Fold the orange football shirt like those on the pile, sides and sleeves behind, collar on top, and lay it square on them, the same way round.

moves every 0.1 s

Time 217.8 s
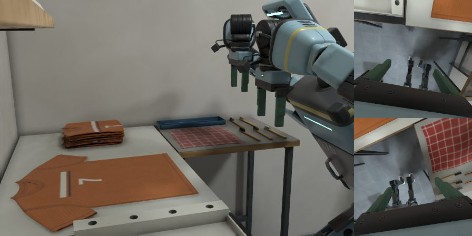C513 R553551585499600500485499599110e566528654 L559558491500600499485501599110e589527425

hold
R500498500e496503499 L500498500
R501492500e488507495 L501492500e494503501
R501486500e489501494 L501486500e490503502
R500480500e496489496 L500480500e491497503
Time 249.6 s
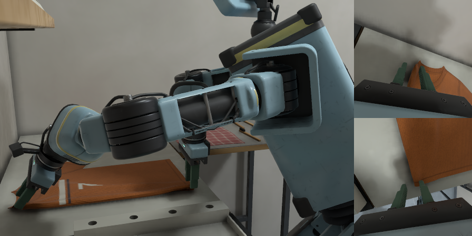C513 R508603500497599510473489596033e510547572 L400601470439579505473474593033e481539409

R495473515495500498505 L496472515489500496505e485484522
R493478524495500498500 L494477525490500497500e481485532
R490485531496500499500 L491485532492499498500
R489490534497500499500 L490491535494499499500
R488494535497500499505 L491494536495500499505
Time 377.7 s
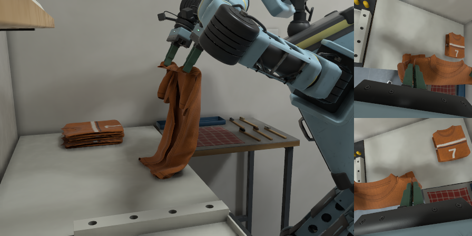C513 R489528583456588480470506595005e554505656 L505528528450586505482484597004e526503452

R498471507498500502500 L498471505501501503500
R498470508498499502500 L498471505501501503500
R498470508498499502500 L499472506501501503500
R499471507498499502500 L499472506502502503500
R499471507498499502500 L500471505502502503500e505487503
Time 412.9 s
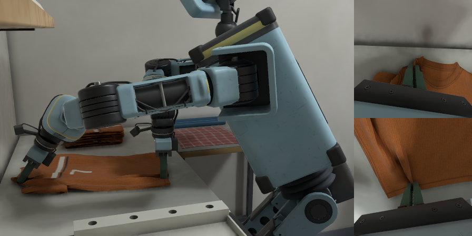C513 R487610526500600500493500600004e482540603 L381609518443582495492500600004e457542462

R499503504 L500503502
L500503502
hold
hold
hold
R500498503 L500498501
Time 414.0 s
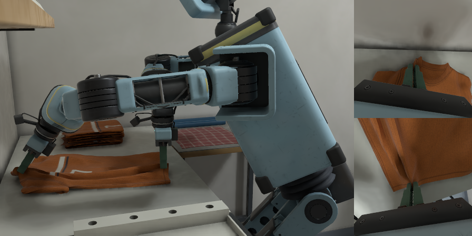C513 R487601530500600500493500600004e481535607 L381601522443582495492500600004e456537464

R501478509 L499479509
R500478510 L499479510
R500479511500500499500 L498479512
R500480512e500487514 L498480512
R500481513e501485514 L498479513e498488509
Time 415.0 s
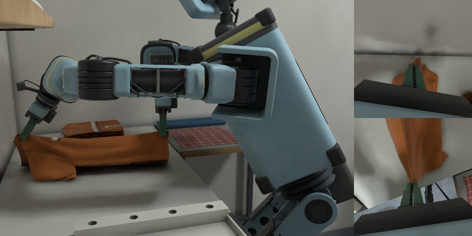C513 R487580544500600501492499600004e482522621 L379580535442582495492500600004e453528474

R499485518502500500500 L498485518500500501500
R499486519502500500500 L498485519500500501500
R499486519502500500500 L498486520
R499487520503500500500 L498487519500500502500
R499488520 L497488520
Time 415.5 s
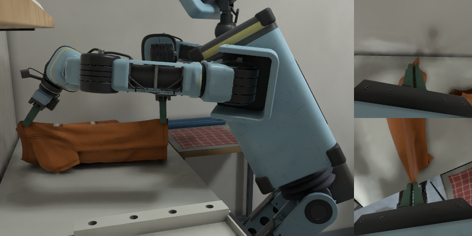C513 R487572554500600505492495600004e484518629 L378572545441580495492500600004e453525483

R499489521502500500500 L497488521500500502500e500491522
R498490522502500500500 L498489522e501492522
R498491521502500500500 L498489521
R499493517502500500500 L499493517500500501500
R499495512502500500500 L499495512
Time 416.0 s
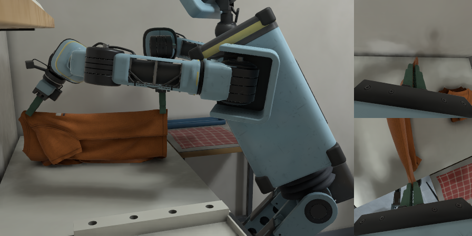C513 R486567565499600508492492599004e488515638 L377566556439579495492500600004e453522495

R500497506 L499497506
hold
hold
hold
hold
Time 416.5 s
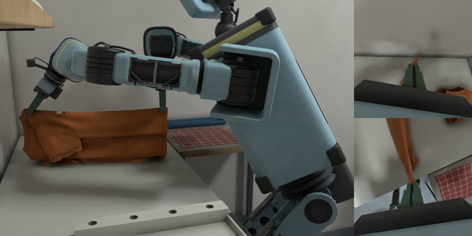C513 R486566567499600509492491599004e488514639 L377565558439579495492500600004e453522496

hold
hold
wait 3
R500503497 L500503497501500500500
R500505493 L501506493502500500500
R501509489499500500500 L501509489504500500500
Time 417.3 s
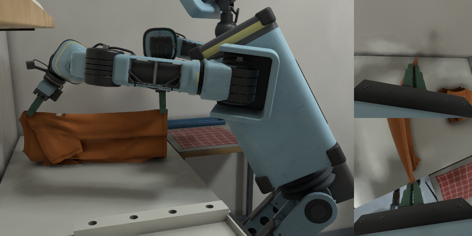C513 R486568565499600509492491599004e487515638 L377567556439579497492498600004e453523494

R501511487 L501511486505500500500
R502512486 L501512485505500500500
R501512485 L501513486505500499500
R501512485499500500500 L501513486506500499500
R502513486 L501512485506501500500
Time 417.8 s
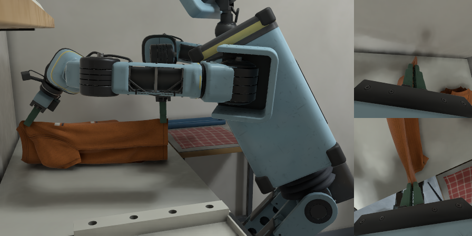C513 R487574557500600507492493599004e485518631 L378574548439579505492488599004e452527482

R502513486 L501513485505501500500
R501513485 L501513486505500500500e502505481
R501512486499500500500e497504487 L502513486505500499500
R502513486e497505488 L502513485505500499500
R501513486e497506488 L501512486505500500500
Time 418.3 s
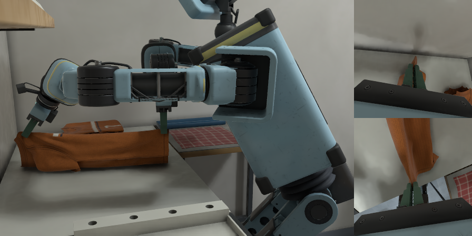C513 R487581549500600506492494600004e483522624 L379581540440579512492479597004e454531471

R502513485499500500500e498506486 L501514486504500500500
R501513485e498507487 L501512486504500500500
R501514486 L501513486503500500500
R502515486499499500500 L502517485502500500500
R501512486 L500511486502500501500
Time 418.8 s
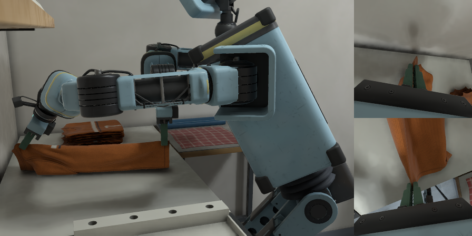C513 R488589541499600505492495600004e481526616 L379588532439578517492473596004e456535462

R502514486499500500500 L502514486
R501514486 L501514485501500500500
R501514486499500500500 L501514485
R501514486498500500500 L501514485500500500500
R502514486 L502514486
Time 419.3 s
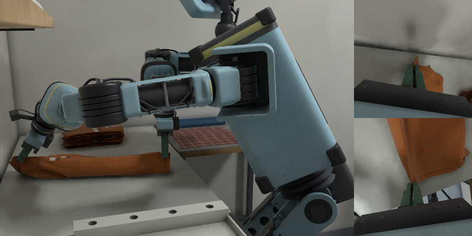C513 R489596534500600503492497600004e481531609 L380596525439578518492472596004e459539456

R502514486499500500500 L501515486499500501500
R501515486499500500500 L501514486499500501500
R501515486498500500500 L501514486
R501514487 L501514486499500500500
R501514487499500500500 L501514487
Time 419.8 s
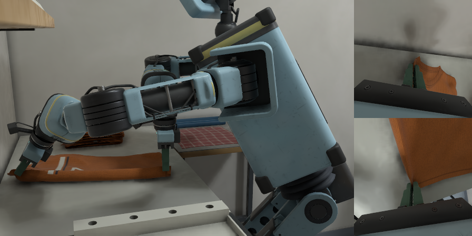C513 R489604526500600501492499600004e481536603 L380603517439577516493474596004e461542451

R501512489 L501512489e503500494
R501509492499500500500 L501509492e502500496
hold
R500501499
L500500500
hold
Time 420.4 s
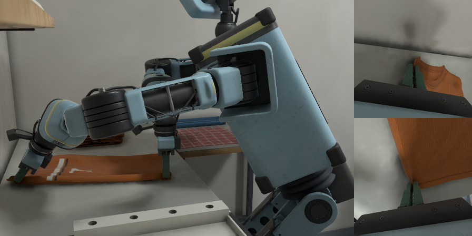C513 R489607523500600500492500600004e482539599 L381606514439577516493474596004e462543449

hold
hold
R500500499500500500505 L500500499500500500505
R500499498500500500511e501506498 L500500498500500500511
R501499496e501509498 L500499496
R501499496500500500507e501510498 L500499494500500500507
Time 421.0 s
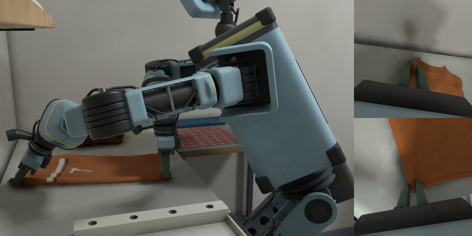C513 R490607522500600500492500600015e482541599 L381606513439577516493474596015e463543449

R500500496e502511496 L501499494
R500499495e502510497 L501499495
Re502512498 L500500497
Re503517501
R500500500e504520501
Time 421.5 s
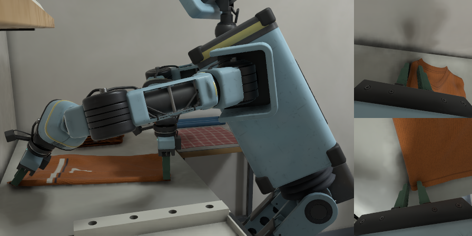C513 R490607521500600500492500600022e483548598 L381606511439577516493474596022e463543447

R500500499500500500506e503515500 L500500499500500500506
R500500497 L501500497
R501499496 L501498495
R501499496 L500499496
L500500497
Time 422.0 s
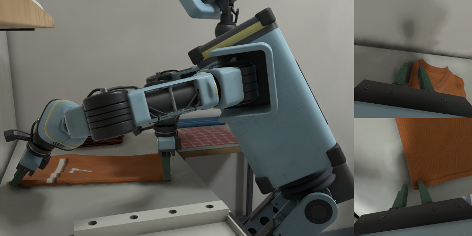C513 R490607519500600500492500600028e484552597 L381606510439577516493474596028e464542446

hold
L500500500500500500503
hold
hold
hold
hold
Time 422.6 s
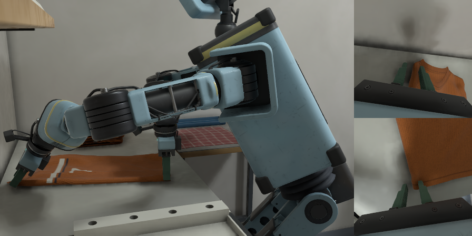C513 R490607519500600500492500600028e484551597 L381606509439577516493474596031e464543446

R500492500 L500494500498500500500
R500483501500500500503 L501486500497500500503
R500474502 L502476501495500499500
R499470506 L503470504493500497500
R498475517 L504474516492500496500e490482516
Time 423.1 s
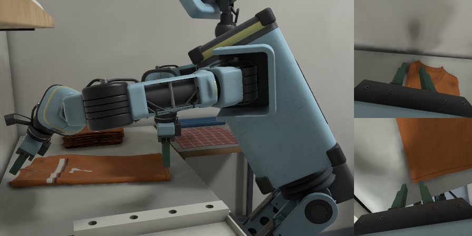C513 R490595521500600500492500600031e483546598 L382595511441580510492482598034e463538447

R498483528 L505483526492500496500e485485527
R498490533 L505489533493500496500e485490531
R497493535500500500504 L505492535494500496503e486493533
R498495535 L505494535495500496500e488494533
R498495535500500499503 L505494535496500497500e489495534
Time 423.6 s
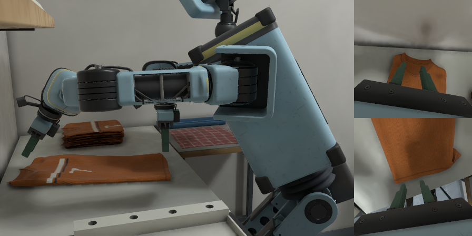C513 R489590539500600500492500600037e482544615 L385590529447585500492495600037e456532463

R498496535 L504494536497500497500e491496534
R498497533 L504495535497500497500e492496536
R498498527 L503496528497501498500
R499498520 L503497520498501499500
R500499510 L501499509
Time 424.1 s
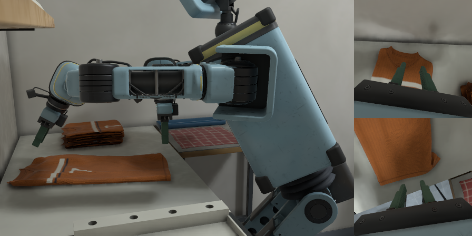C513 R488589554500600499492501600037e484543631 L387588544450587496493500600037e453531479

L500500503
hold
hold
R499503504 L497502504
R498505508 L494506509499500501500
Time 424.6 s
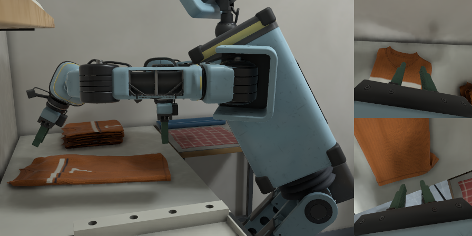C513 R487590555500600500492500600037e484543632 L386588545450586496492500600037e452531481

R497508512 L490510515499500502500
R497510514 L487512518500500503500
R497513515 L487514519500500504500
R497514515 L488516517500500504500
R497517512 L490520513500500504500
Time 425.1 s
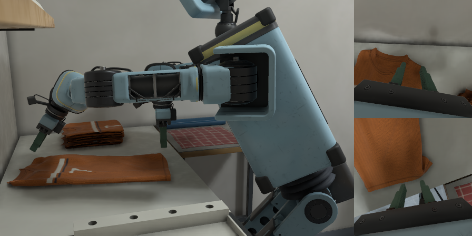C513 R486596563500600500492500600037e487547640 L380596554445583496492500600037e452536493

R497520509 L492523509
R498519505 L496520505500500502500
R498514503 L498514503
L499508501
R500502500
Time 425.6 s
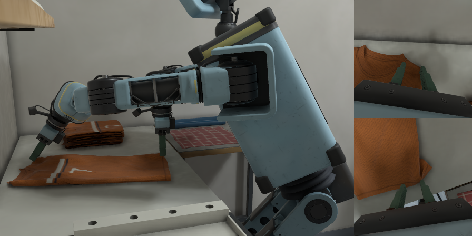C513 R485603565500600500492500600037e489551642 L378604556443582496492500600037e453542498

hold
hold
R500501499 L501501499500500500493
R500503499 L502503499500500500490e499497499
R500506500 L503505498
R500507500 L504506498
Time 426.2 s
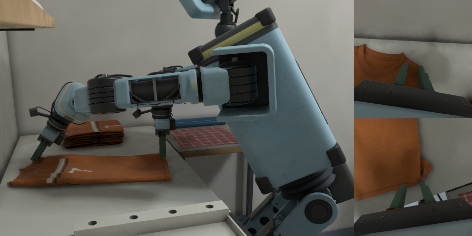C513 R485605565500600500492500600037e490552642 L379605556443582496492500600027e453542497

R500508500 L503507498
R500508500 L502508499500500500504
R500508500 L501507500
R500508500 L501507501500500500504
R500507500 L500506502
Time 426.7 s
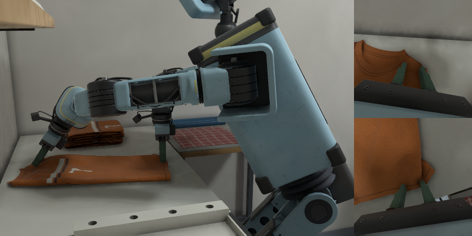C513 R485608565500600500493500600037e490554642 L380608555443582496492500600033e453544497

R500505501 L500504502
R500503501500499500497 L500503501
hold
R500502500
hold
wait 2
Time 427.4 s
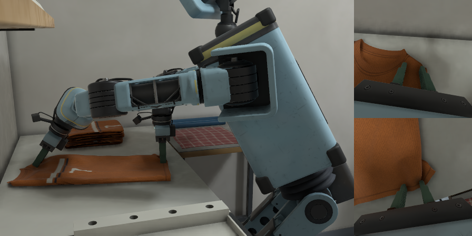C513 R485610565500600500492500600034e490554642 L380609556442582496492500600033e453544497

R500502499500500500496 L500503499500500499496
R500502499500500500491 L500503499500500499492
R500502498 L500503498
R500502498500500500497 L500503497499500500497
R500502498 L500503497
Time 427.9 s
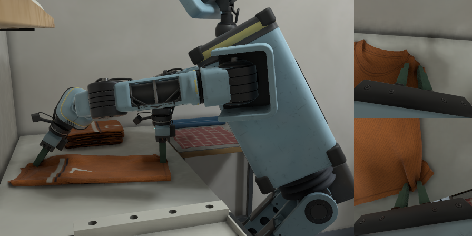C513 R485610564500600500492500600022e490554641 L380609555442582496492500600023e453544497

R500502498500500500497 L500503497499500499496
R500502498 L500503496
R500502498500500499495 L500503496500499500496
R500502498
R500502498500500500497 L500503497500500499496
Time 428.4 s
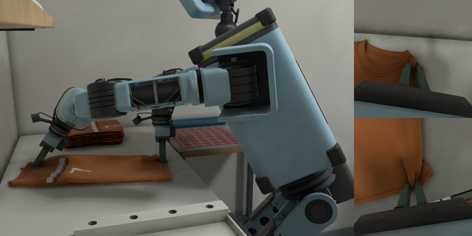C513 R485610563500600500492500600012e490555640 L380609554442582496492499600011e453544496

R500502498
R500502498500500500494 L500503497499500500494
R500502498500500500494 L500503497499500500494
R501502498 L500503497
R501502498 L500503497
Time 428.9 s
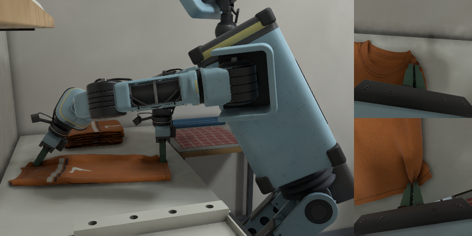C513 R485610562500600500492500600004e489555639 L380609553442582496492500600003e453544495

R500502498 L500503496
R500502498
R500502498 L500503497
hold
R500502499
hold
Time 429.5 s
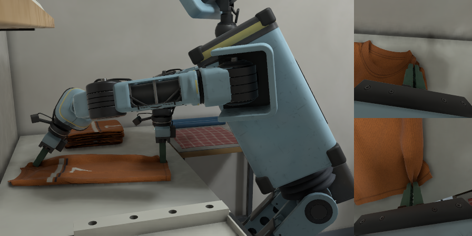C513 R485610561500600500492500600004e489555639 L380609553442582496492500600003e453544494

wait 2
R501497498 L499498497
R501491497499500499500 L499492496
R500483495498500500500 L498483494
R500478494498500500500 L499478493
R501476492498500500500 L499476492e498484491
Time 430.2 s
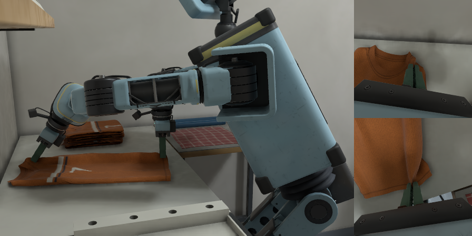C513 R485603559500600498492502600004e488552638 L380603550443582495492500600003e453541491

R501477490 L499477490
R501477489498500500500 L498477489
R502478488498500499500 L499478488500500499500
R501478488498500499500 L499477488
R501479487498500500500 L499479487
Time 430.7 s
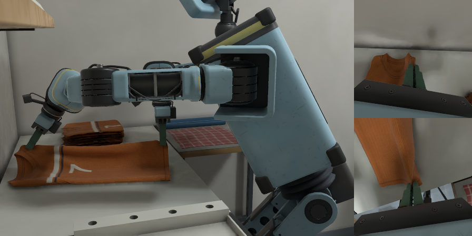C513 R486591553501600495492505600004e485546633 L379591544443582495492500600003e452534484

R502479486497500500500 L499479486
R502480484497500500500 L500480485500500501500
R502481484497500499500 L499481483e502488484
R502482483496500499500 L499482483e503488484
R501483482496501500500 L499483482500500501500e503490484
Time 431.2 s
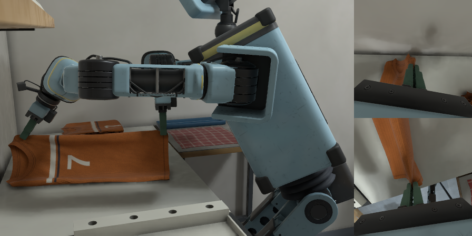C513 R487580545501599489492511599004e483542627 L379580536442582496492500600003e453528475

R501484481496500500500 L500483481
R502485480495500499500 L500484479500500501500
R502486479495500499500 L500485479499500502500
R502487479496500500500 L500487479
R502487478496500500500 L500487479500500501500
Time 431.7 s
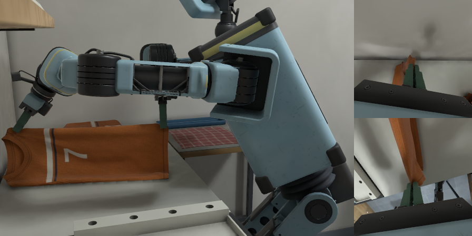C513 R488572534502598481492519598004e482539619 L379572525440580495492500600003e456524465

R502488478495500500500 L501487478500500501500
R502489479496500500500 L501489478
R502492482497500500500 L500492482500500501500e506493486
R501494487497500500500 L500494487e505496489
R500497494 L500496493e502499495
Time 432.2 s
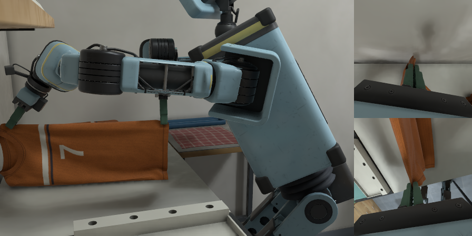C513 R489567524502597475492525596004e481537612 L379566515439579495492500600003e459522457

R500499498 Le501500498
L499499500500499501500
L500501500
hold
hold
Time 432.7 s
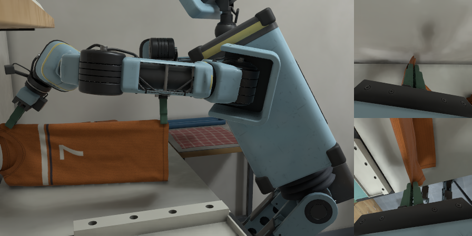C513 R489566523502597474492526596004e481537612 L379566514439579495492500600003e459522456

hold
hold
hold
hold
hold
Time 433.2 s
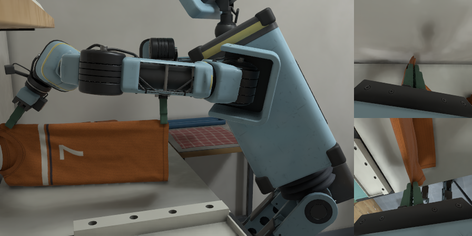C513 R489566523502597474492526596004e481537612 L379566514439579495492500600003e459522456

hold
hold
hold
hold
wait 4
R500504502 L499503503499500500500
